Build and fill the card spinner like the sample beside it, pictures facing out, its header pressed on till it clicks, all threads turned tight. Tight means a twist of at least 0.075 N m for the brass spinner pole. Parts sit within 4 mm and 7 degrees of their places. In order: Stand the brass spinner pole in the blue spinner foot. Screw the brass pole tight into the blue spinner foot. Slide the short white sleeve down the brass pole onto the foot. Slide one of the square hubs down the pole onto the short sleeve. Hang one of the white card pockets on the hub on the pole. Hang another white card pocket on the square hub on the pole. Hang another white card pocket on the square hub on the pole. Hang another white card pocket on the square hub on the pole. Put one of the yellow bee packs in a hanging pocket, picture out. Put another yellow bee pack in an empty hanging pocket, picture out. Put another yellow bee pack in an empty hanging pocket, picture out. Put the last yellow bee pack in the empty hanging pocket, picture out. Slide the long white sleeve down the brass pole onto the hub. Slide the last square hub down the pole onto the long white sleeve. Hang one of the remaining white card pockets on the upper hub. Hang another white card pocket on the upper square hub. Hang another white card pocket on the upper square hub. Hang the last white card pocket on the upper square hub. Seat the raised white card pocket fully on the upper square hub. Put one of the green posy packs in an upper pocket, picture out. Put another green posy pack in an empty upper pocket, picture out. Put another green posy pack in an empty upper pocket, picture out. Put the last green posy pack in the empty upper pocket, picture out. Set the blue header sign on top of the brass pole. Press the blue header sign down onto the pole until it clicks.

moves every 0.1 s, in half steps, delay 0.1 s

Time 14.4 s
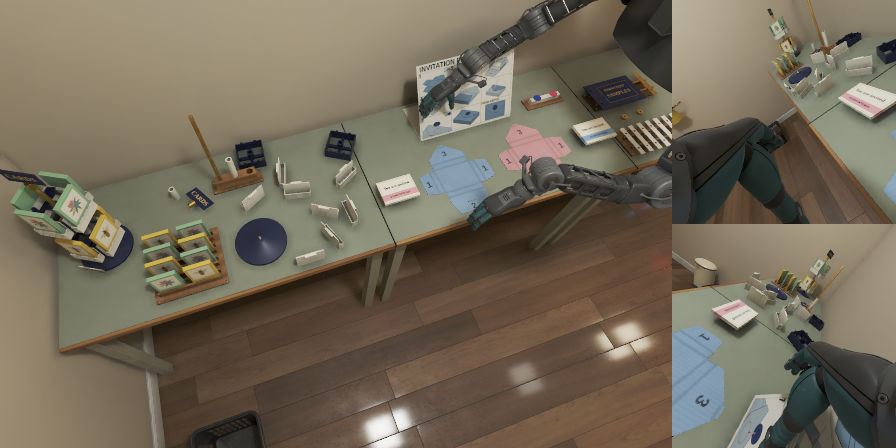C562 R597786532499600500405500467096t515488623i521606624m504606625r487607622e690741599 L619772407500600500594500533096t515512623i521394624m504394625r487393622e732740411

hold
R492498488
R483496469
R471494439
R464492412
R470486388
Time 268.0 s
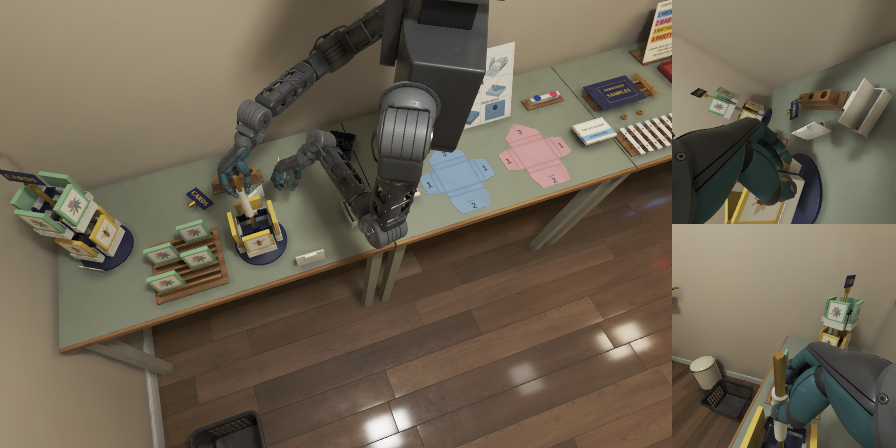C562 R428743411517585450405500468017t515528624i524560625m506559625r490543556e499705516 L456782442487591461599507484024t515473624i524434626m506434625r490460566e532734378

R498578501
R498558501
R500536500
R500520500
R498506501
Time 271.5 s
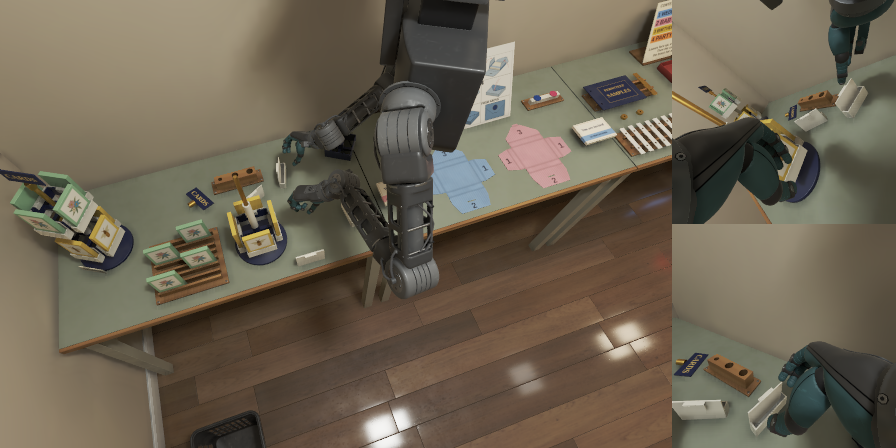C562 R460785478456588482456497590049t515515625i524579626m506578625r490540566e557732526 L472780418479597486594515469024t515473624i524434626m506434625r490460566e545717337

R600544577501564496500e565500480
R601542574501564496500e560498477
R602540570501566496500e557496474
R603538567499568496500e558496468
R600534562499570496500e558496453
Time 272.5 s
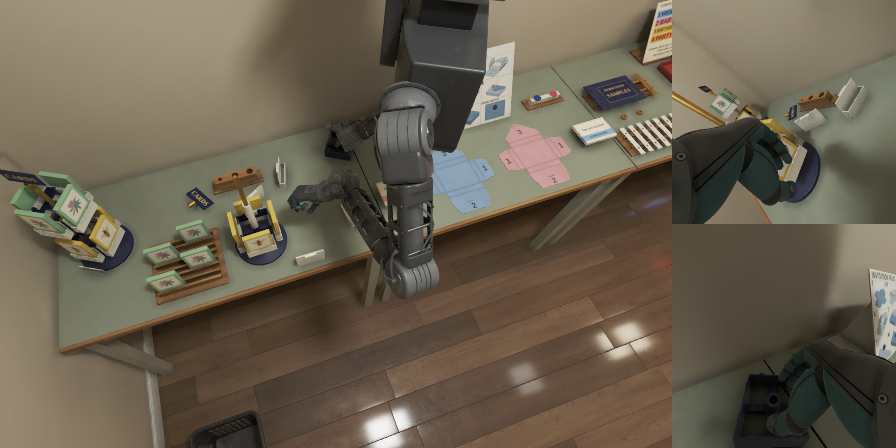C562 R505803513464590524555499584049t515515625i524579626m506578625r490540566e586730513 L472779418479597486594515469024t515473624i524434626m506434625r490460566e545717337

R506512507
R501506504
R498502501500500500500
hold
hold
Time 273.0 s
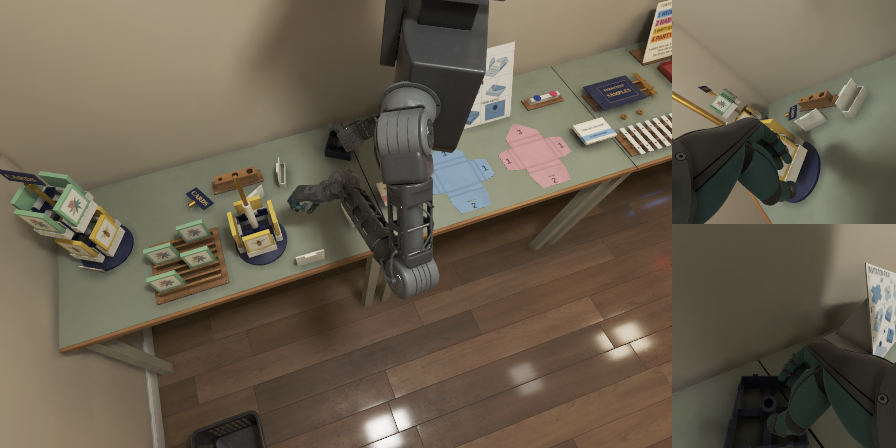C562 R506806514466591525557499582049t515515625i524579626m506578625r490540566e586730512 L472779418479597485594515469024t515473624i524434626m506434625r490460566e545717337

hold
R495514504t500505500i500495500m500495500
R490528509
R485540512t500505500i500495500m500495500
R485544512500502500500t500505500i500494500m500495500
R486536510t500504500i500494500m500495500
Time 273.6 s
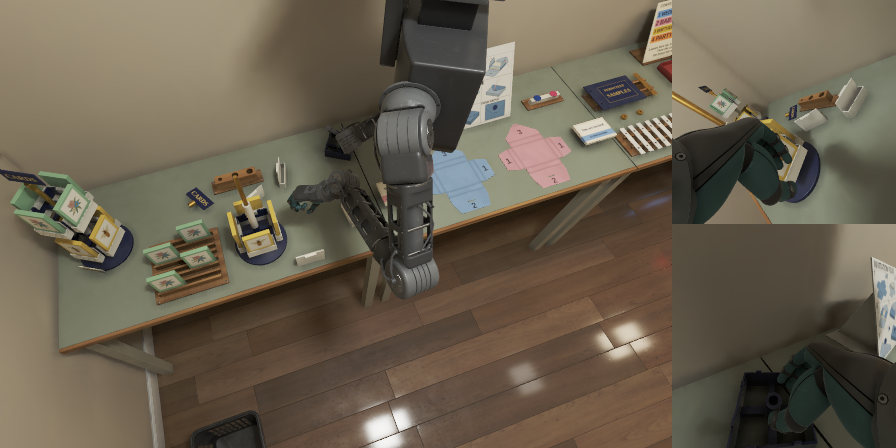C562 R505810515466591525557499582039t515519625i524574626m506573625r490540566e583731512 L472779418479597485594515469024t515473624i524434626m506434625r490460566e545717337

R491524506500500500500t500505500i500494500m500495500
R495512504t500505500i500494500m500495500
Rt500505500i500494500m500495500
Rt500505500i500494500m500495500
Rt500505500i500494500m500495500
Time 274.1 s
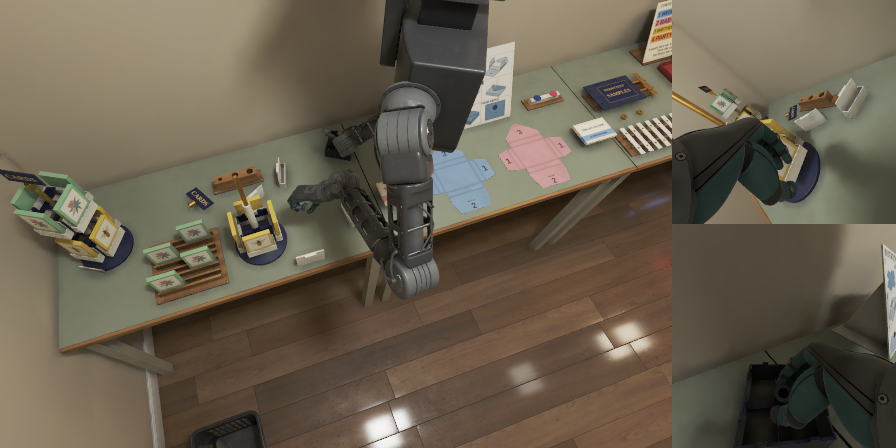C562 R502816517466591525557499582023t515526625i524564626m506566625r490540566e580732511 L472779418479597485594515469024t515473624i524434626m506434625r490460566e545717337

Rt500501500i500494500m501500500
Rt500505499i499497499m500498499
Rt501513496i499495497m500494497r500501498
Rt501517495i498494497m500492497r500500497
R500498500r500500497
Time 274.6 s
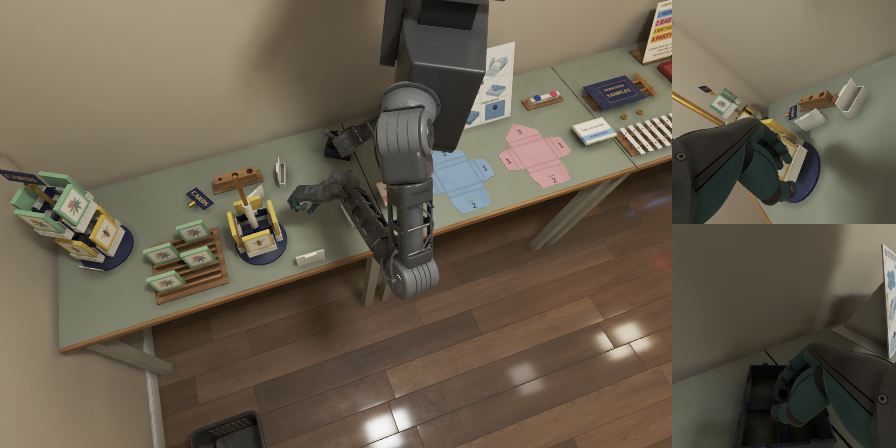C562 R502816517466591525557499582018t515529625i524560626m506564625r490540566e580732511 L472779418479597485594515469024t515473624i524434626m506434625r490460566e545717337

R498482499i499493498r500500497
R491462498501496502500m499492497r500500497e509496512
R469444492504486505500t501514496r500500497e506496521
R446432486505472509500t501515496m499491497r500500497
R429428476505452511500t501517494i498492497m500490496r500501497
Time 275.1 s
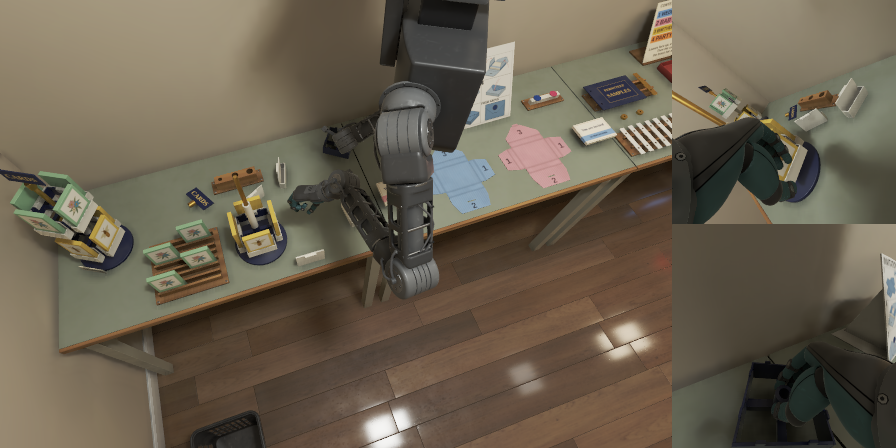C562 R500810516464590524554499584017t515530624i524560625m506564625r490540561e581732513 L472779418479597485594515469024t515473624i524434626m506434625r490460566e545717337

R428430472503438512500t501519494i498491497m500490496r500501497
R430430469503432512500t501520493
R428428466501430512500m500489496r500501499e494486576
R424422458499430511500r500501499e484484577
R425418454498432509500e474484573
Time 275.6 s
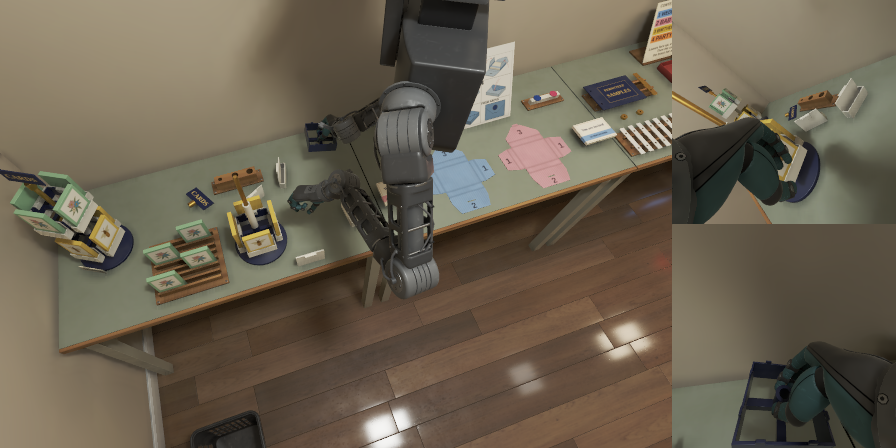C562 R481791508448585503506500600016t516530624i524559625m506563625r490542557e580730527 L472779418479597485594515469024t515473624i524434626m506434625r490460566e545717337

R426414448498434507500e465486563
R427412443498436507500e457488555
R428410441497440505500e448490545
R431410438497444503500e438490538
R435410435497448503500e429492530
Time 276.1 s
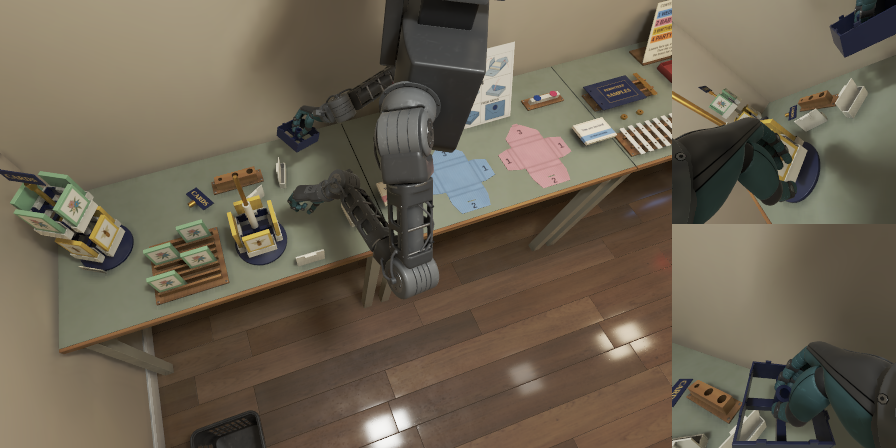C562 R463769493450582472451500587016t516530624i524559625m507563626r490542556e571727542 L472779418479597486594515469024t515473624i524434626m506434625r490460566e545717337

R439408434499450502500e421492521
R443408428500450500500e412492511
R444408424499452498500e404488503
R446410423502454499500
R450410422502454499500
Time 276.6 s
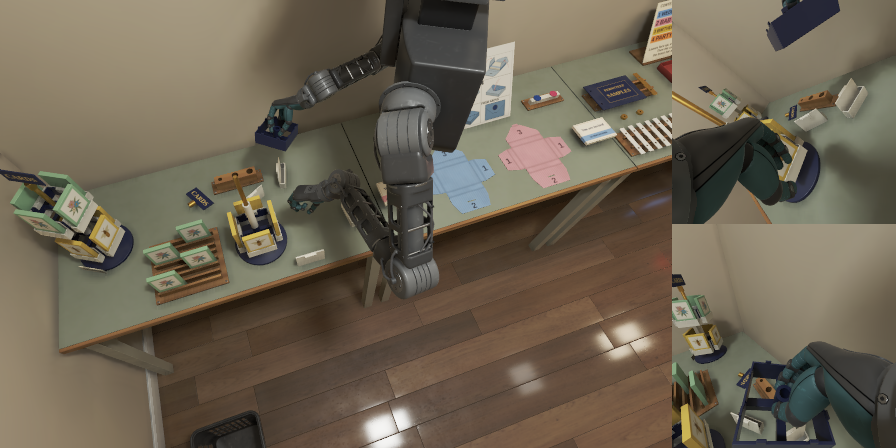C562 R448746474467582453418500558016t516530624i524559625m507563626r490542556e549724546 L472779418479597485594515469024t515473624i524434626m506434625r490460566e545717337

R455412417504454499500
R456410415504456499500
R457412412504456499500e389462464
R461414411506458498500e389454458
R465416408508462498500e396450445
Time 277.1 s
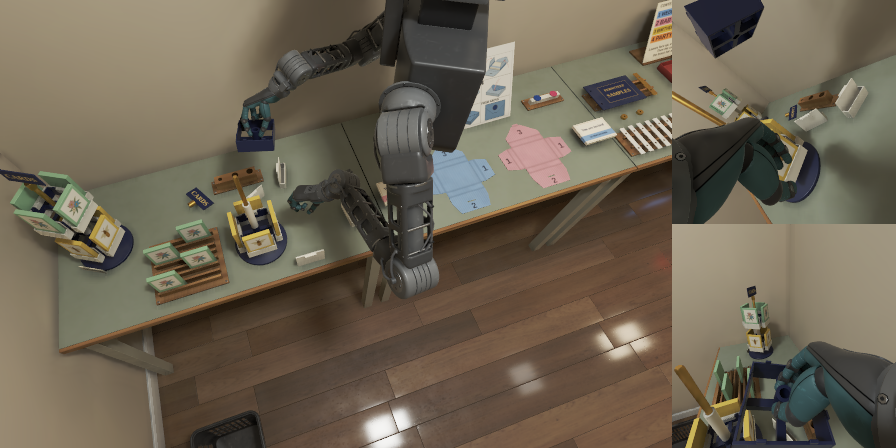C562 R437724452488584446402500522016t516530624i524559625m507563626r490542556e522718538 L472779418479597485594515469024t515473624i524434626m506434625r490460566e545717337

R469418401508470500500e404448431
R472424396509482502500t502519494m499488495r500501500
R478434394511492501500
R484454395511502501500e435438414
R488478404511510501500e440426438
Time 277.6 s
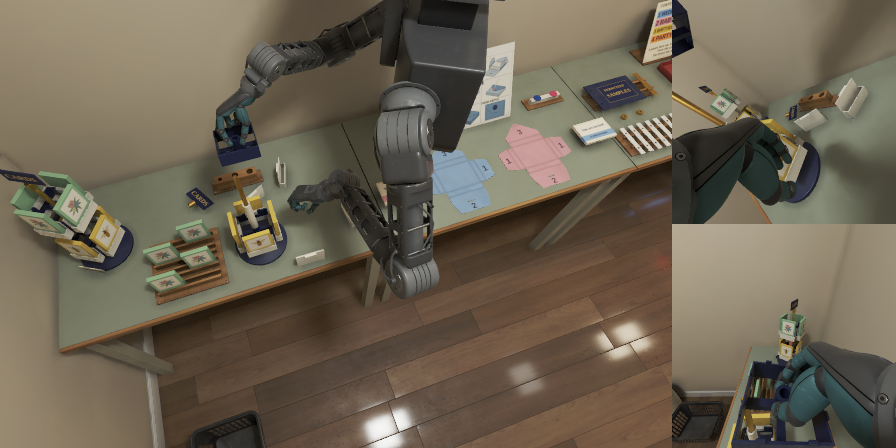C562 R430704427500588452400500499016t516530624i524559625m506563626r490543556e499705519 L472779418479597485594515469024t515473624i524434626m506434625r490460566e545717337

R493514427508510500500e454434469
R496538454506508500500e472456489
R499544480e486476504
R500532492e494488510
R500516500e495490512
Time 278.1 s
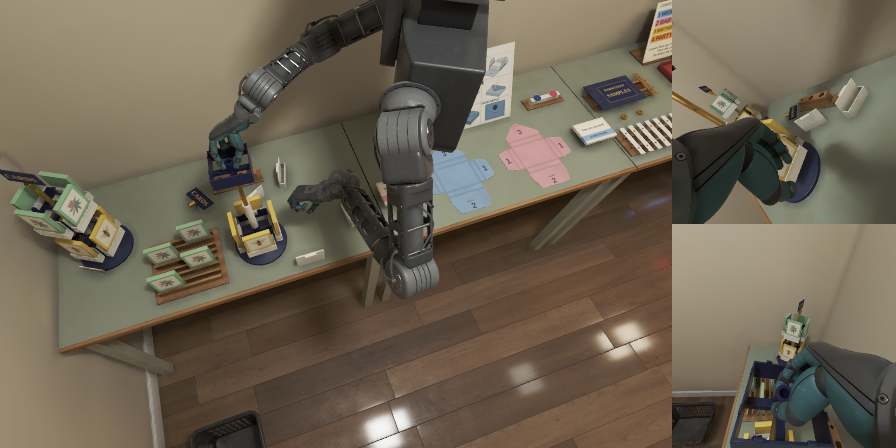C562 R429707411497591459400499506016t516530624i524559625m506563626r490543556e489691511 L472779418479597485594515469024t515473624i524434626m506434625r490460566e545717337

R500506500e494488510
hold
hold
Rt500519494
R500500500
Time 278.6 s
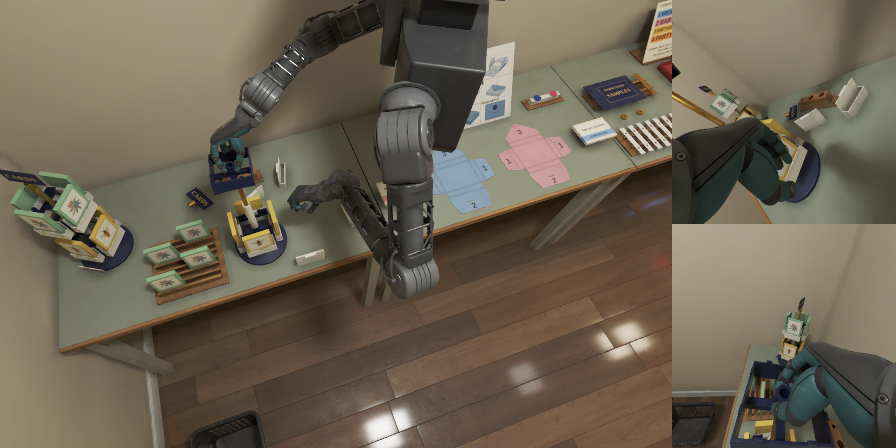C562 R429709411497591458400499506016t516530624i524559625m506563626r490543556e488689512 L472779418479597485594515469024t515473624i524434626m506434625r490460566e545717337

hold
R500502500502498499500e497492505
R502502499502496501500e494484508
R500502500505494503500e490478509
R502504499505494503500
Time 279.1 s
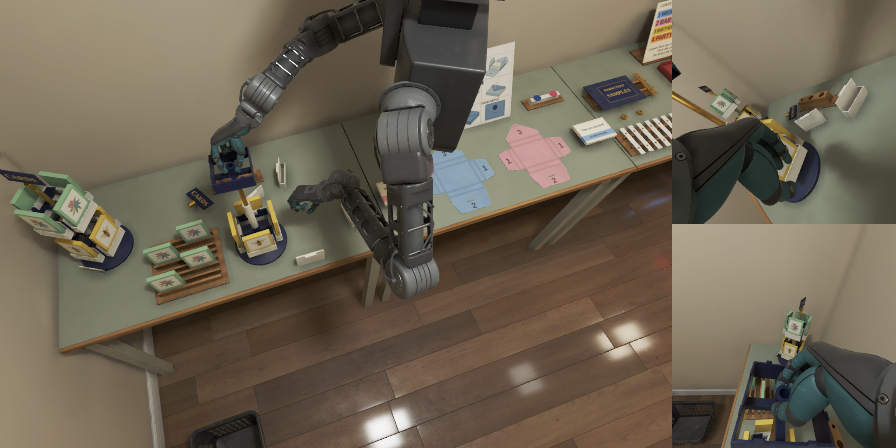C562 R429710411497591459400498504016t516530624i524559625m506563626r490543556e487688513 L472779418479597485594515469024t515473624i524434626m506434625r490460566e545717337

R500504500505494503500e493486504
R501502498505494503500
R499502498505494503500
R501504498504494501500
R500506500502494501500
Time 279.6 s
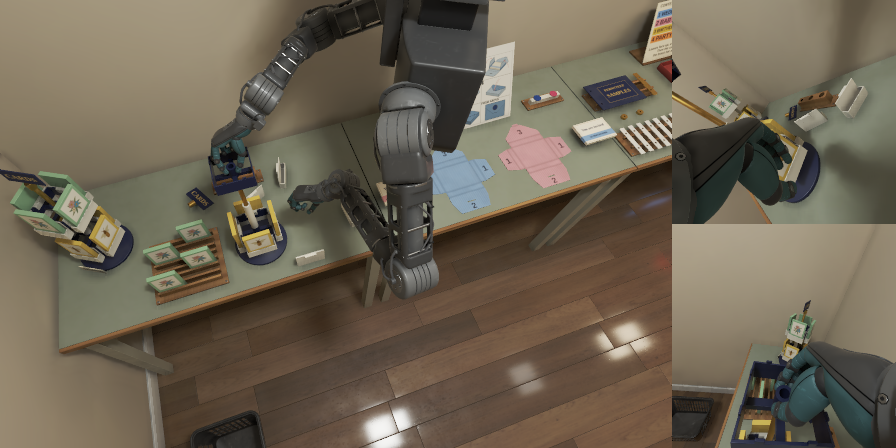C562 R429710410496593463400496499016t516530624i524559625m506563626r490543556e486685514 L472779418479597486594515469024t515473624i524434626m506434625r490460566e545717337

R500508500
R500510500
R500512500
R500512500
R500512500
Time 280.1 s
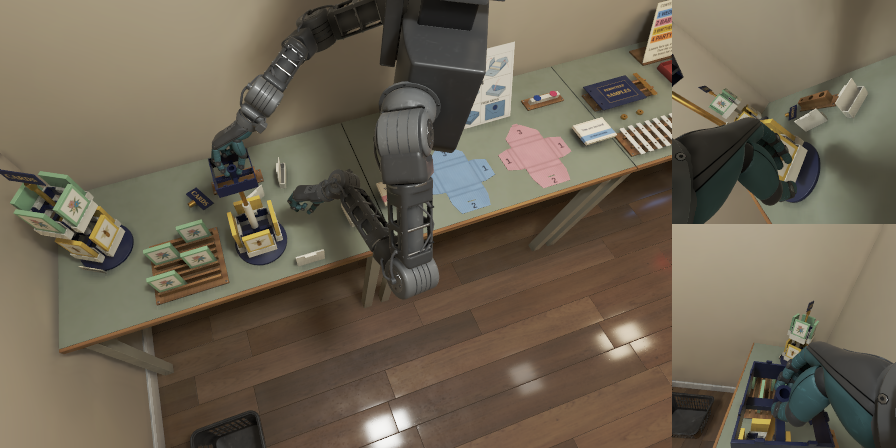C562 R429713410497593464400495496016t516530624i524559625m506563626r490543556e486685514 L472779418479597485594515469024t515473624i524434626m506434625r490460566e545717337

R500508500
R500506500
hold
R500502500
Rt499519494i499492498
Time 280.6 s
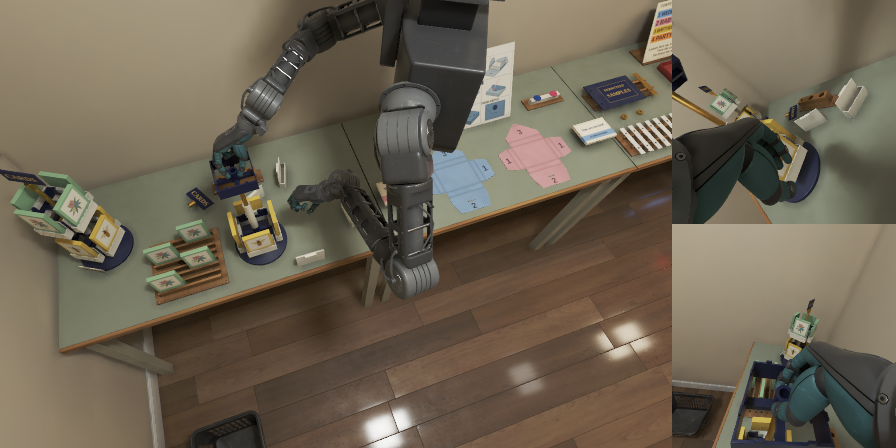C562 R429715410497593464400495496016t516530624i524559625m506563626r490543556e487686514 L472779418479597485594515469024t515473624i524434626m506434625r490460566e545717337

hold
R500502500
R500522500
R500546500
R501578502e515528500
